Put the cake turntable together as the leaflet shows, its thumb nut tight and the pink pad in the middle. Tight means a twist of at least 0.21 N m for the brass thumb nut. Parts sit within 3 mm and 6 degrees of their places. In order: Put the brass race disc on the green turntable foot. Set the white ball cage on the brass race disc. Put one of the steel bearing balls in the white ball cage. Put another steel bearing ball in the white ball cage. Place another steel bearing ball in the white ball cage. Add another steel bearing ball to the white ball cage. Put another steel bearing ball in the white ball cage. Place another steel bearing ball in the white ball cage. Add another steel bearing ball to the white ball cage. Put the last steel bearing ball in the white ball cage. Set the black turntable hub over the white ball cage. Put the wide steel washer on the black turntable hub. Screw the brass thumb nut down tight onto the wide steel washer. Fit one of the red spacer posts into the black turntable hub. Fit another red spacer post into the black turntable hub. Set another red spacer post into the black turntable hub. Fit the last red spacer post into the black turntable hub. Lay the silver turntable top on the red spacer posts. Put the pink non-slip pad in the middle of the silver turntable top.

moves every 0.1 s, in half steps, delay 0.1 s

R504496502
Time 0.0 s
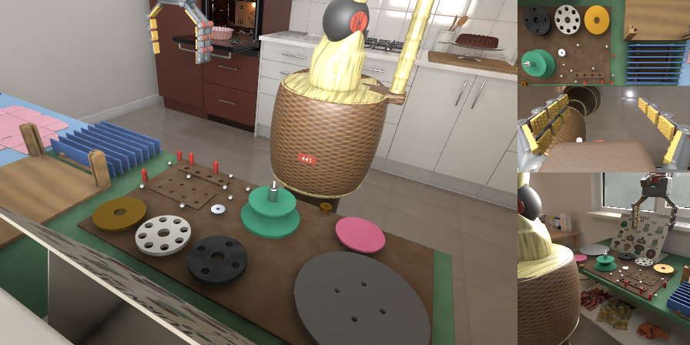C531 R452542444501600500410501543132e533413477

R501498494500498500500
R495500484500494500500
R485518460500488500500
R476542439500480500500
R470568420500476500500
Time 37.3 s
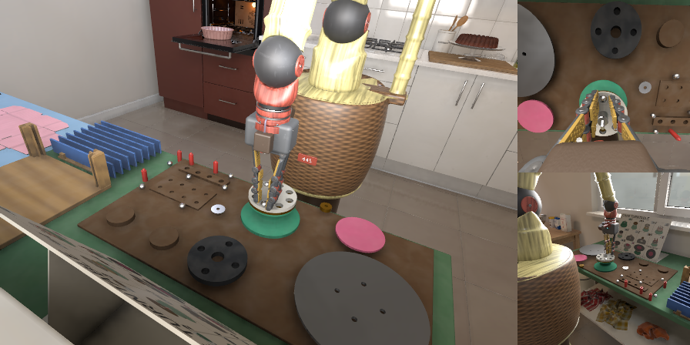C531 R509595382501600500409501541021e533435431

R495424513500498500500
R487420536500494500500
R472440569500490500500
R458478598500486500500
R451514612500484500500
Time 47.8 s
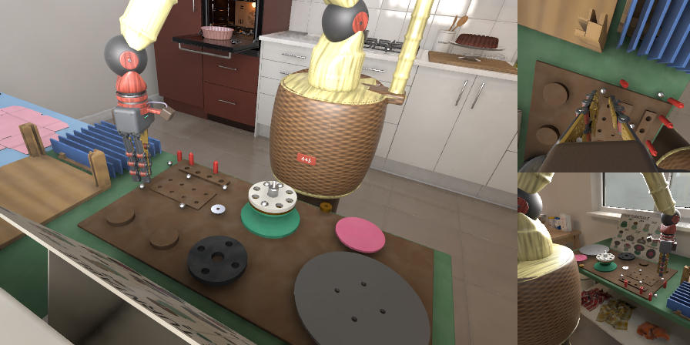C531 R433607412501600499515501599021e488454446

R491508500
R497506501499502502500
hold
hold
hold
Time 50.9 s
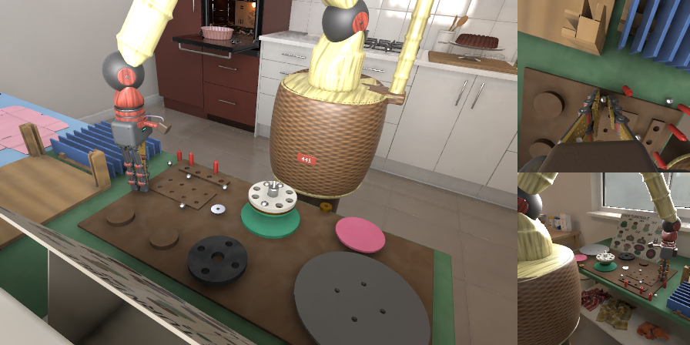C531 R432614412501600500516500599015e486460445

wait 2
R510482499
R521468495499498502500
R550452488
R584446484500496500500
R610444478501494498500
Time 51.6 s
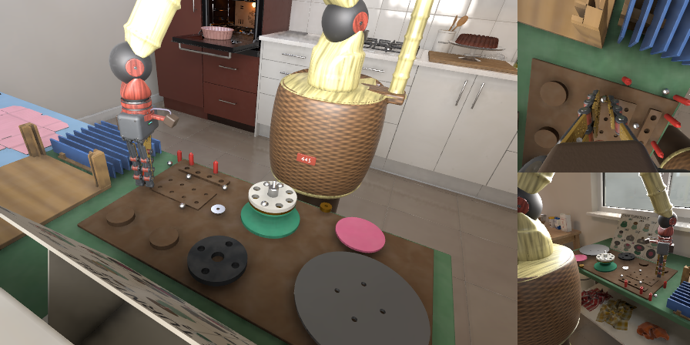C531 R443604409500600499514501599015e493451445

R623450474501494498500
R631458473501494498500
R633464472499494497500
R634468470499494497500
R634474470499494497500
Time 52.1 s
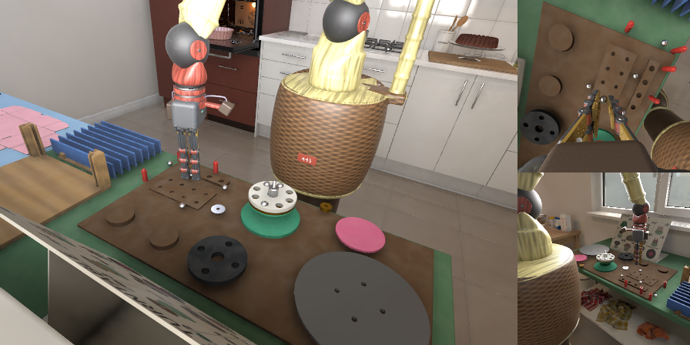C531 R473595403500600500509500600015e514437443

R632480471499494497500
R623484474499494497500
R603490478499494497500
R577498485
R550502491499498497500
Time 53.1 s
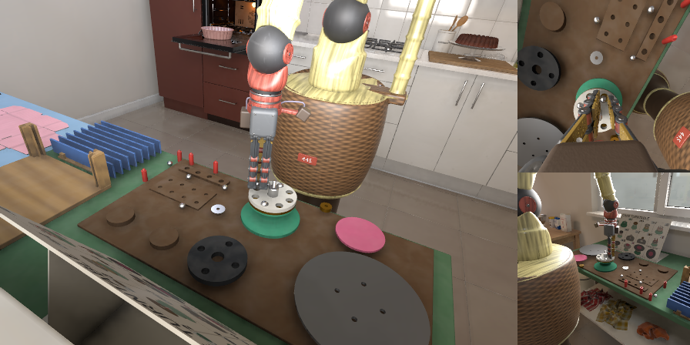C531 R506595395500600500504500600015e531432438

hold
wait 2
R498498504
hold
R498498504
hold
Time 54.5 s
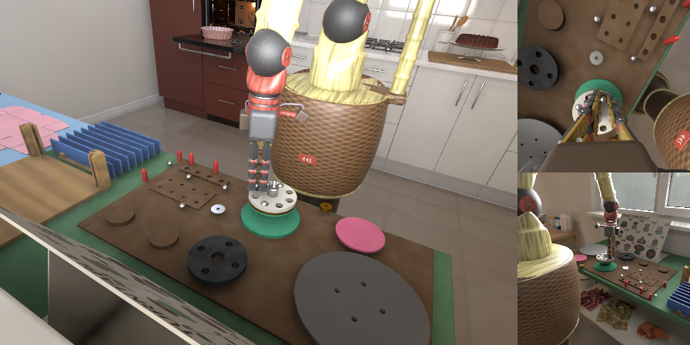C531 R505597396500600500503500600015e530433437

hold
hold
hold
R499498502500500500510
R499498502500500500506
hold
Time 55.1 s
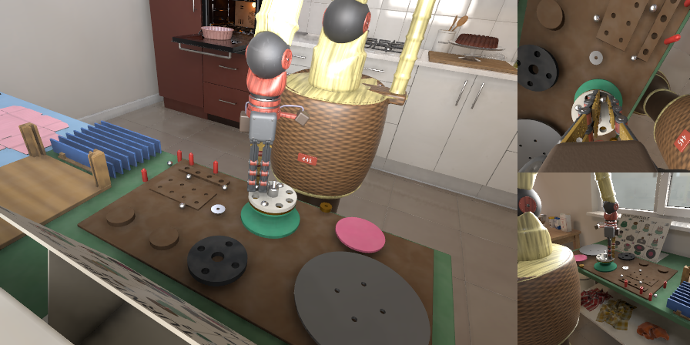C531 R505597396500600500503500600015e530434437

hold
hold
hold
R499494502
R499484502
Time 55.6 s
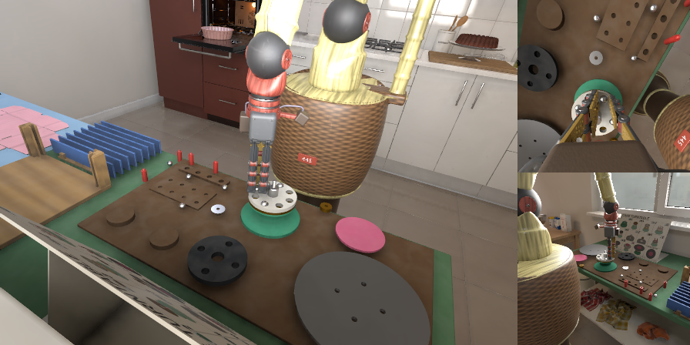C531 R505597396500600500503500600021e530434437

R496472503
R477464501
R450466500
R414486499
R391510500
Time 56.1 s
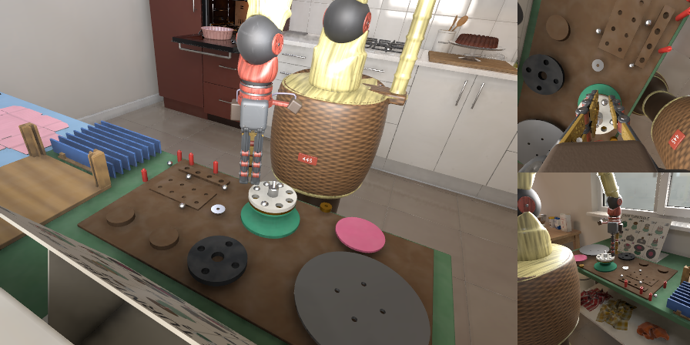C531 R496590395500600499503501600021e527431441

R381532502
R384540501
R399546502
R416544500
R438538501
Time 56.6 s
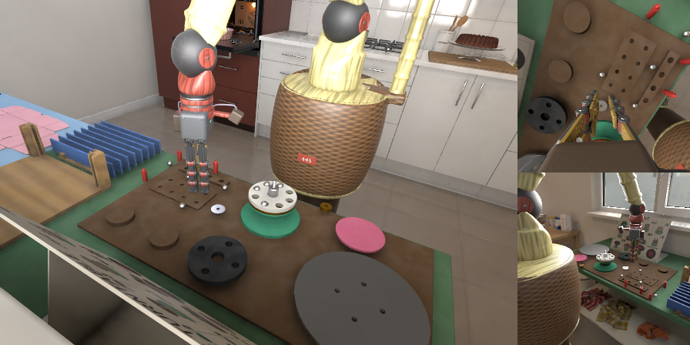C531 R468601395502600500503500600021e509444437

R455530499
R473524499
R484520500
R493514501
R497508501
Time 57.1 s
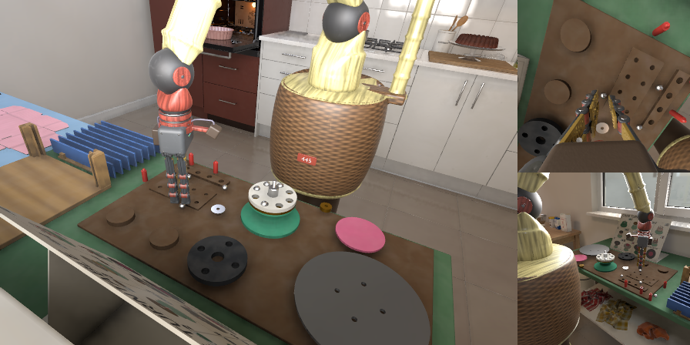C531 R461608395501600500503500600021e503450435

hold
hold
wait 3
R503496499
R504496500
hold
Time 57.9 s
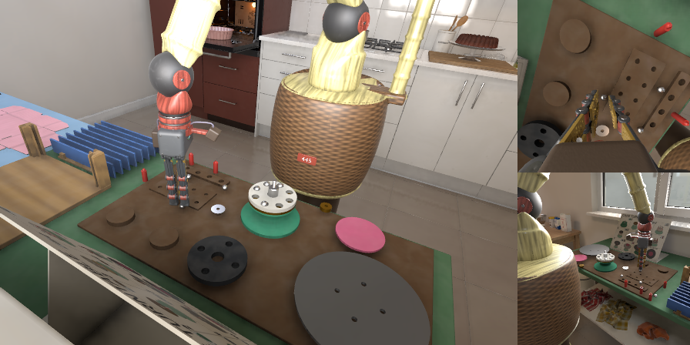C531 R461609395501600500503500600021e503451435

hold
hold
R504500500
R506506501
R505512503
R504514502
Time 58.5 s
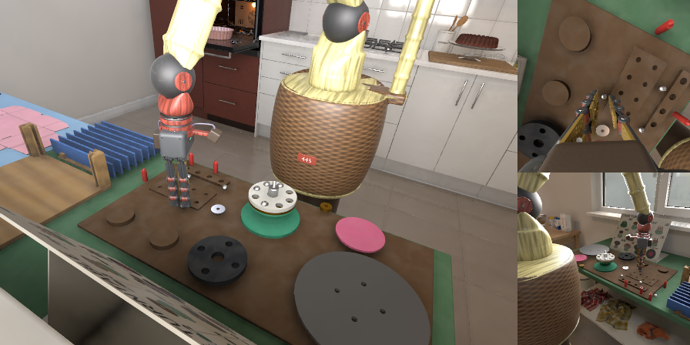C531 R462610395501600500503500600021e503452434

R502510501
R501504498
R501500494
R502498488
R501496485
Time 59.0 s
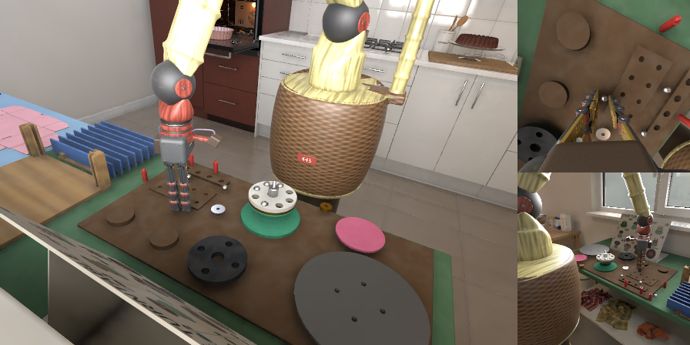C531 R462612393501600500503500600021e502453433

R500496484
R501496485
R501498485
R501496485
R501496485
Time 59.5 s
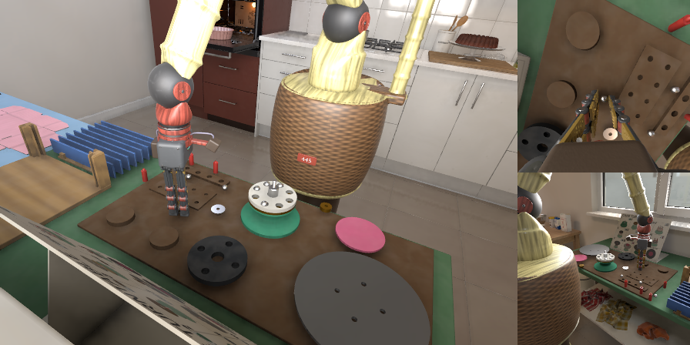C531 R461612389501600500503500600021e502455430

R501500489500500500500
R502504496
R502504501
hold
hold
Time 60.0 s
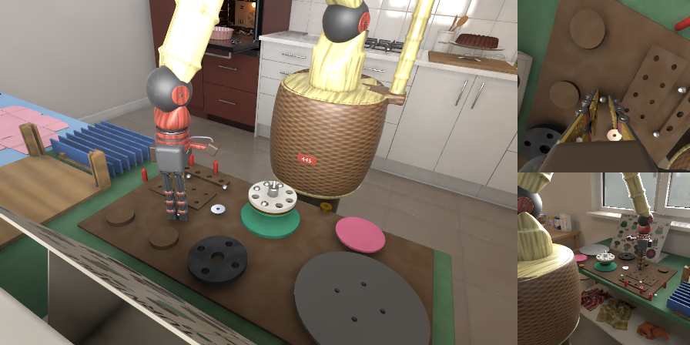C531 R461613388501600500503500600021e502456429

hold
R502496501500500500491
hold
hold
hold
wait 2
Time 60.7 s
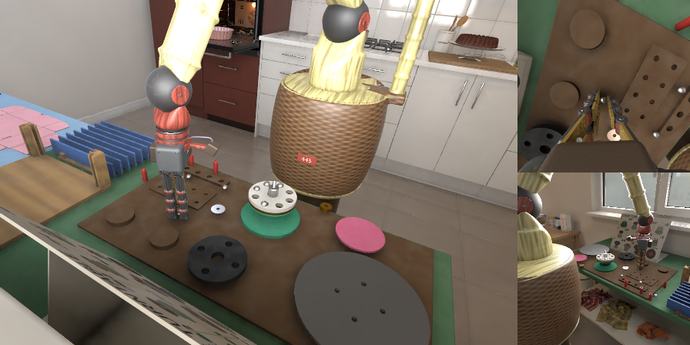C531 R461613388501600500503500600015e502456429

hold
hold
R508486502
R519472503
R541454504
R562440506
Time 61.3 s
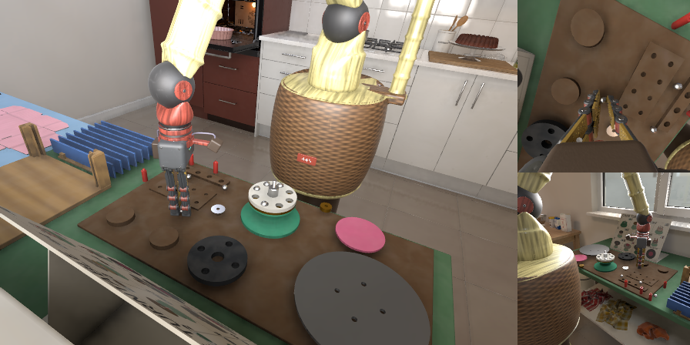C531 R466607388501600500503500600014e505451431

R586430510
R599428510
R608430511
R612434511
R614440512
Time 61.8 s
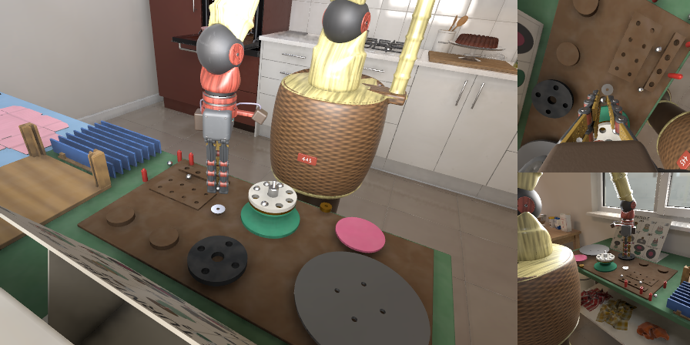C531 R489592390500600500503500600014e524434438

R616444513
R613452513
R610462512
R590480510
R569494508
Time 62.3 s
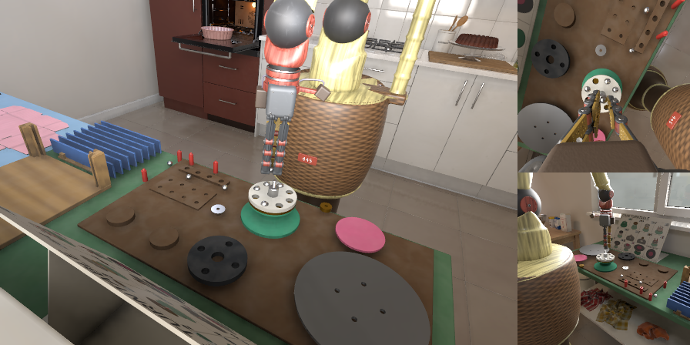C531 R518582393499600500503500600014e542424446

R546506507
R533516506
R520534504e494518465
R512548502e486528454
R504546502e483528459
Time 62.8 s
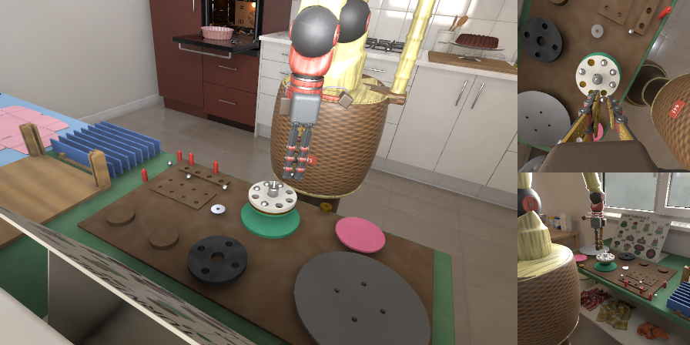C531 R525588394500600500503500600014e543427441

R501536503e488524471
R498520504e492516482
R500510504e493510487
R499502502e496506491
Re497504494
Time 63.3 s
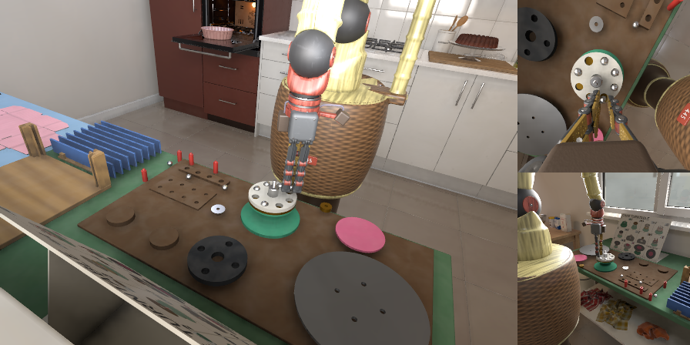C531 R525594394501600500503500600014e541430437

hold
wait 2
R500498504
hold
R498502504
R498504504
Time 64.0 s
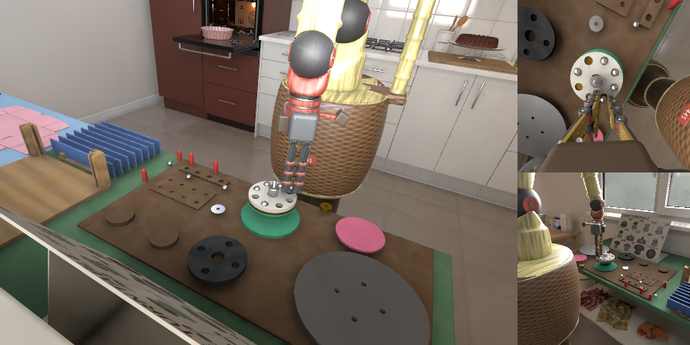C531 R525595394501600500503500600014e541431436

R498510504
R499508502
hold
hold
hold
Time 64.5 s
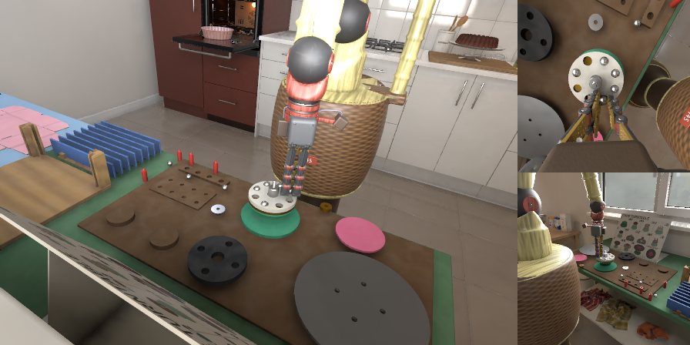C531 R525597394501600500503500600014e541432435

hold
hold
hold
R496498503
hold
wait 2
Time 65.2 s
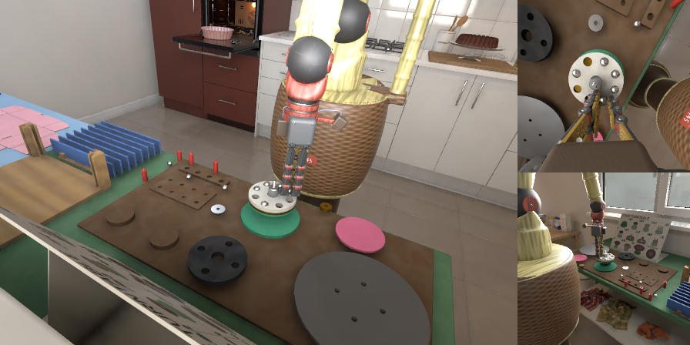C531 R524597394501600500503500600014e540432435

R499496502500500500506
hold
hold
hold
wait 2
R498494504
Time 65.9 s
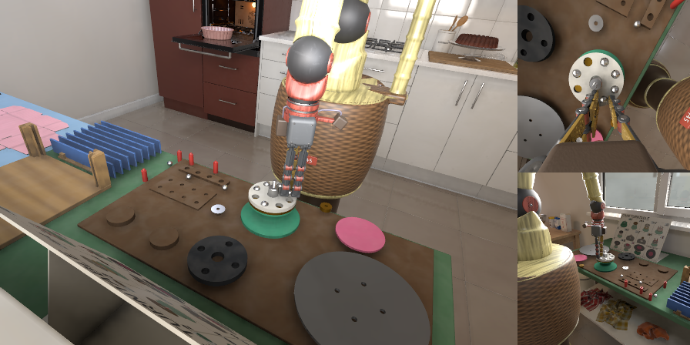C531 R524597394501600500503500600020e540432435

R498484504
R498468504
R498440504
R493422508
R472430519500498500500
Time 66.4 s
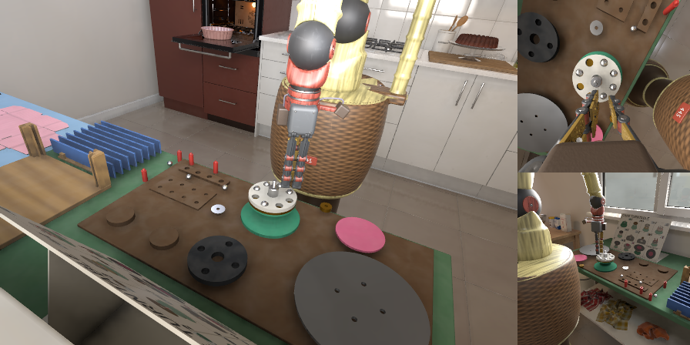C531 R524586394500600500503500600021e543425443

R444460536500496500500
R417500548500492500500
R402532556502490501500
R401556558502490501500
R406566556502492501500
